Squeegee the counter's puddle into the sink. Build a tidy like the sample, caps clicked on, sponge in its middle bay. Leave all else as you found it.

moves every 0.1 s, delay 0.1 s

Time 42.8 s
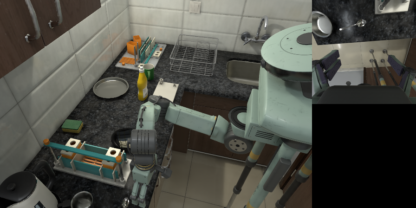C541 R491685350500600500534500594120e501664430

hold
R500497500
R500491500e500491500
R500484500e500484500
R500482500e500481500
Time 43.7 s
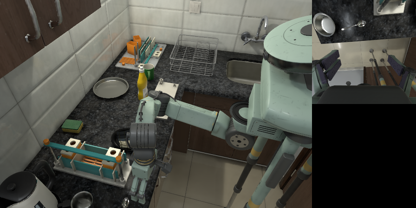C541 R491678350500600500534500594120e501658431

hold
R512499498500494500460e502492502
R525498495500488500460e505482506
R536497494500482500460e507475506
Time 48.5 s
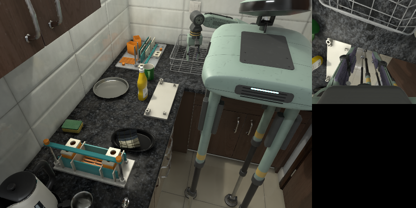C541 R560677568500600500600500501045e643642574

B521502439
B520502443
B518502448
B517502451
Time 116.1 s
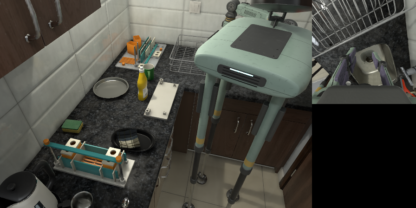C541 R622680629500600500563500578045e689634567

B500501549
B500501555
B500501561
B500501566
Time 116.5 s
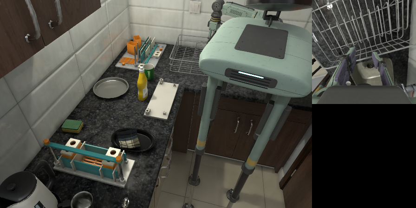C541 R593680629500600500549500587045e667634581

B500501570
B500502575
B500502578
B500502582
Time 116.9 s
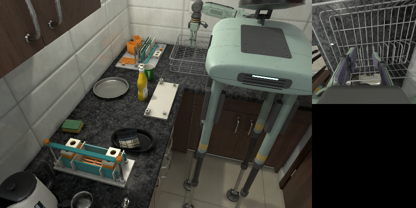C541 R562680625500600500533500595045e648634589

B500501584
B499501584
B499501587
B500502586
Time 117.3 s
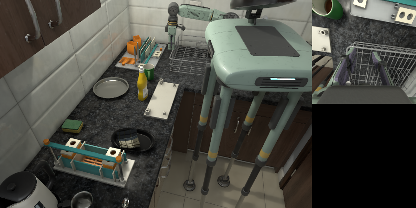C541 R517680607500600500506500600045e605634596

B500502586
B500502588
B500501585
B500501585
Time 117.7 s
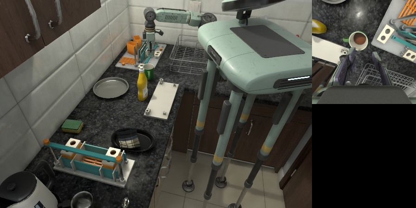C541 R486680585500600500484500599045e579634594

B500501582
B500502578
B500502575
B500501571
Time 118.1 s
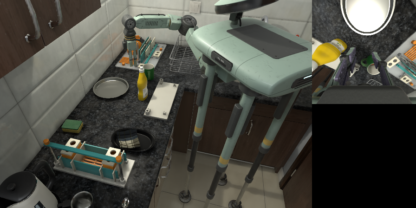C541 R459680555500600500462500592045e547634584

B500501568
B500501563
B500501556
B500501550
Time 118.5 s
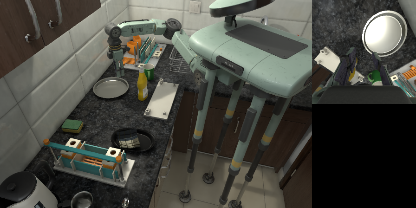C541 R443680525500600500445500584045e523634571

B500501544
B500501539
B500501533
B500500525
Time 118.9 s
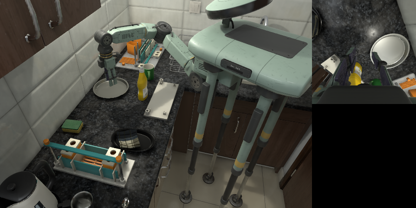C541 R435680505500600500435500576045e508634559

B500500518
B500500512
hold
hold
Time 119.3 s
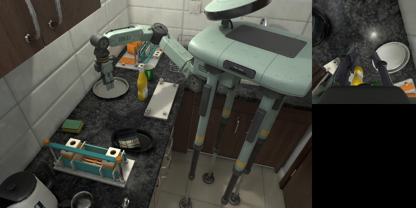C541 R433680497500600500432500573045e502634554

hold
hold
hold
R500503512500503500500
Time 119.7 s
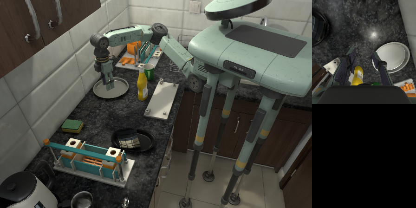C541 R433680497500600500432500573045e502634554

R500506526500506500500
R500510541500510500500
R499512550500513500500e521505520
R499513557500514500500e523505520
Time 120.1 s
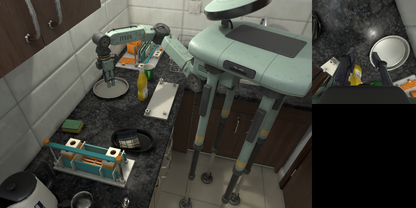C541 R433683509500600500439500580045e506636558

R499513560500514500500e522507519
R499514561500515500500e521509518
R499514560501515500500e519508515
R499514560501515500500e516509513
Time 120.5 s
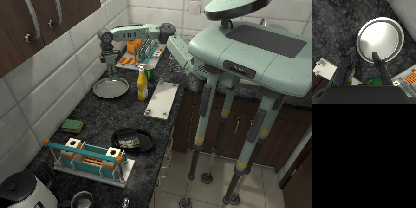C541 R433688533500600499457501590045e515639566

R499514561501515500500e514509511
R500515561500515500500e512509510
R500514560500515500500e509509508
R499514560501515500500e506510506
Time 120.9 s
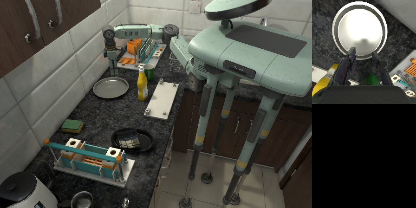C541 R433694558500600499477501597045e521643571

R499514560501515500500e502510504
R499514560501515500500e499510502
R499514561501515500500
R499514561501515500500
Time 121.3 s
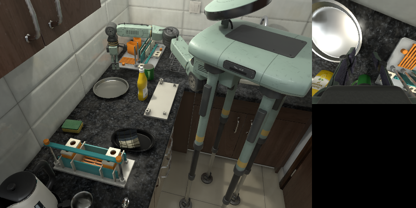C541 R432701586501600499501501600045e521648573

R499514558501515501500
R499513555501514501500
R498511547501512500500
R498508536501509500500
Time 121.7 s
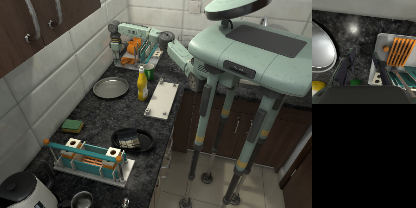C541 R432705606500600499519501598045e516653571

R498506526502506500500
R499503514502503500500
hold
hold
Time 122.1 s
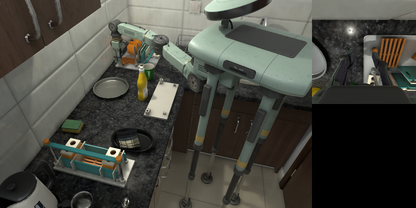C541 R432708616500600500527500596045e507657566

hold
R499500500500500500469
hold
hold
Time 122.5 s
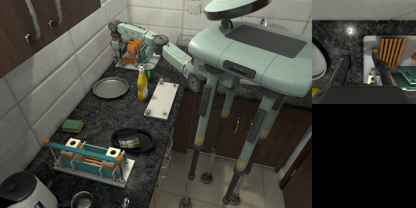C541 R432708616500600500527500596043e507657566

hold
hold
hold
hold
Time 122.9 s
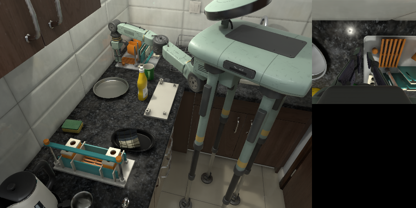C541 R432708616500600500527500596014e506657566

hold
R500501500
R501511500
R502523499e511507508
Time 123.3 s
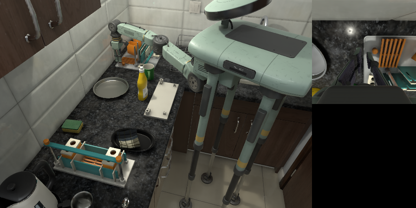C541 R432708616500600500527500596014e506657566

R502529500
R501528499
R501523500
R500517500
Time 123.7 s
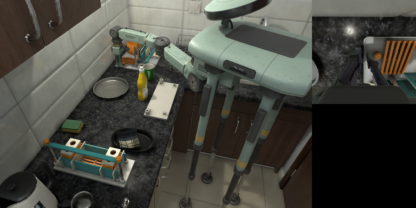C541 R433719615501600500527500596014e509661569

R500509500500500501500
hold
hold
hold
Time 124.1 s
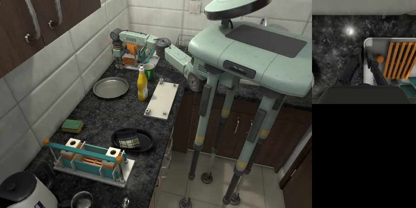C541 R433723615500600500527500596014e511663570

R500500500500500500486
hold
hold
hold
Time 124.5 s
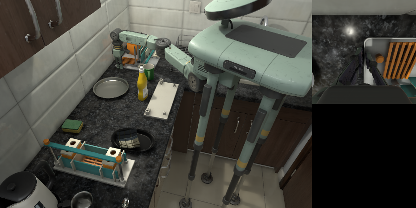C541 R433723615500600500527500596005e511663570

hold
hold
hold
hold
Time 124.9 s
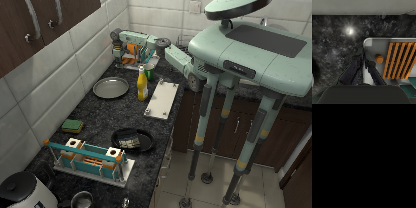C541 R433723615500600500527500596002e511663570

hold
hold
hold
hold
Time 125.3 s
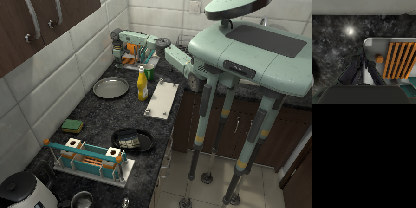C541 R433723615500600500527500596002e511663570

hold
R503500498
R506499497
R509499496
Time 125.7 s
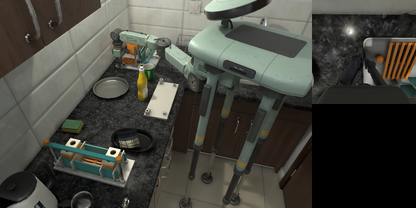C541 R433723615500600500526500597002e512663570

R512499495
R516499493e525492512
R520498491
R522498490
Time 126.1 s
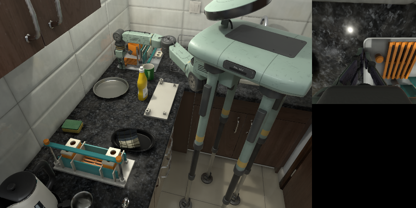C541 R438723612500600501524499597002e519661575

R523498489
R522499489
R521499490
R517499492
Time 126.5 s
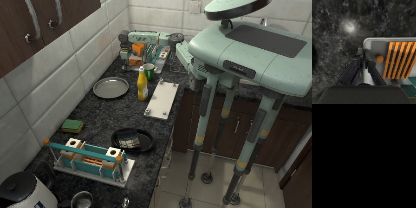C541 R448723607499600501525500597002e535659580

R514499493
R511499494
R508500496e507495501
R504500498
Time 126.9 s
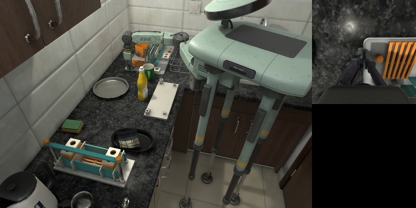C541 R453723605499600500525500597002e540658581

hold
hold
R500500500500502499510
R500500500500502499508
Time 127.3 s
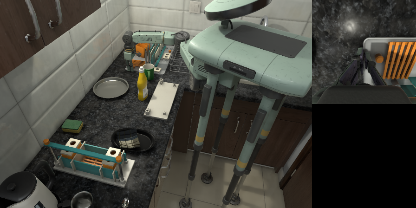C541 R453723605499600500525500597003e541658581

hold
R500500500
hold
hold
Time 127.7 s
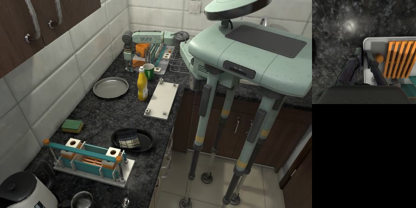C541 R453723605500600500526500596014e540657581

R500499500
R500497500
R500492500
R500486500
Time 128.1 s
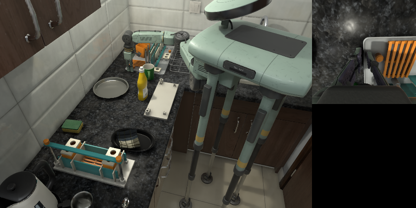C541 R453721605500600500526500596014e540657581

R500479500
R500475500
R500474499
R500483499
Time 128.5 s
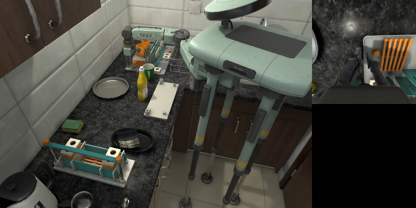C541 R453713605500600500526500596014e540654581

hold
hold
hold
hold
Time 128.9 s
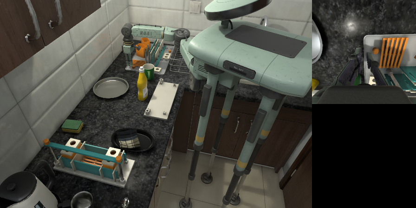C541 R453710605500600500526500596014e540652580

R502488504500500500531e501491498
R506476509e503485497
R514467520501500501500
R521466531502500502500
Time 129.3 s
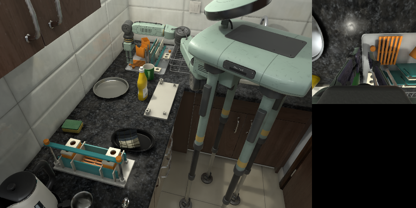C541 R455704607500600500526500596026e540649580

R526465540503500502500
R528463543503499502500e512485498
R528464542503499502500e509483496
R528464542503499502500
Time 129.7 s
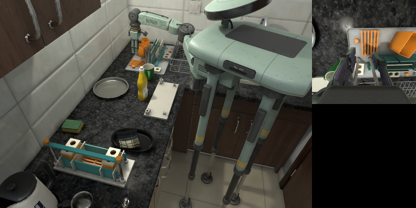C541 R465689623497600504526497597045e546644579

R525467538503499501500
R522471534503500501500
R516478526503500501500
R512485519
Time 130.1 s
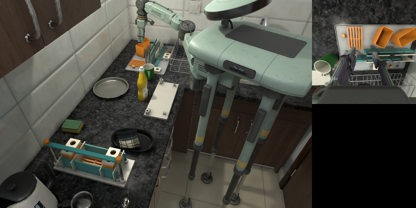C541 R475676638494600507525494597045e546639578

R506492510
hold
hold
hold
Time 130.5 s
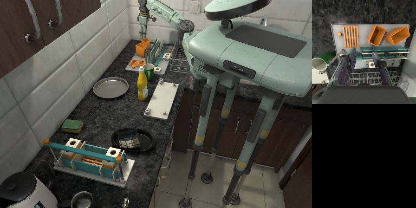C541 R478673642494599509525493597045e544639577

R499500499
R498500498 B500500499
R496500497500499500500 B500500497
R493500496 B500500495
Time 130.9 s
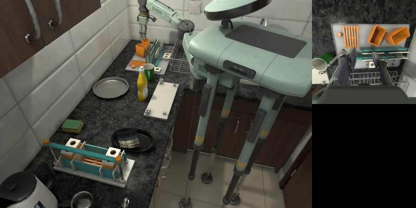C541 R478673641494599509525493597045e544638577

R491500495500499500500 B500500494
R490500493500498500500 B500500492
R489500492 B500500491
R487500491500498500500e495497498 B500500489
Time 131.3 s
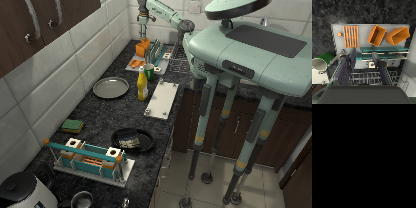C541 R477673642494599509525493597045e545639578

R484500489500497500500e493496497 B500500488
R482500487500497500500 B500500486
R480500486500497500500 B500500485
R479500486500497500500 B500500484
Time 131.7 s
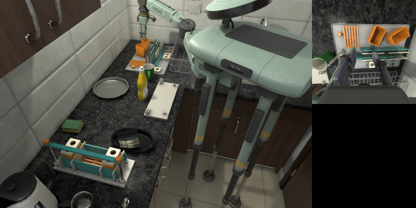C541 R477673641495599509525493597045e546638579

R477500485500496501500 B500500483
R476500484500496501500 B500500482
R474500482500496500500 B500500480
R472500480500496500500e484497496 B500500479
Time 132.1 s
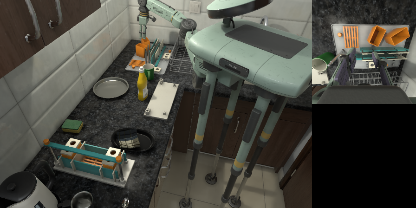C541 R477673641494599509524493597045e548638581

R473500481500496500500e485497496 B500500479
R472499480500496500500e485498496 B500500478
R470500479500495500500e483500496 B500500477
R469501478500495500500e482500496 B500500475
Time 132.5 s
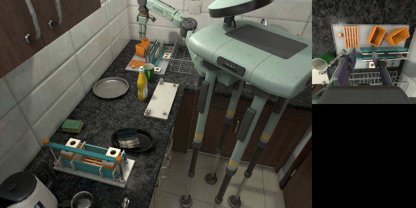C541 R477673641494599509525493597045e549637583

R469501478500495500500e482500496 B500500475
R468500478500495500500e482499495 B500500475
R467500477500495500500e480500495 B500500475
R467500477500495500500e480500495 B500500474
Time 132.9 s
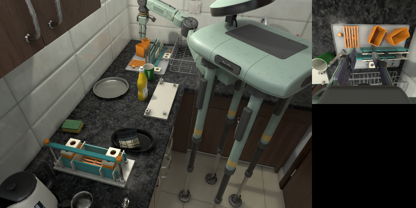C541 R477673641495599509525492597045e551637585

R467500476499494501500e480500495 B500500474
R467500476499494501500 B500500474
R466500476500495500500 B500500474
R466500476500495500500 B500500473
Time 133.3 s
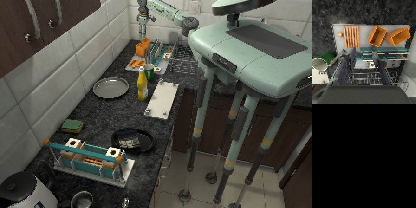C541 R477673641494599508524493597045e552637586

R467500477500495500500 B500500474
R467500477500495500500e478498492 B500500474
R467500477500495500500 B500500475
R468499477500495500500 B500500475
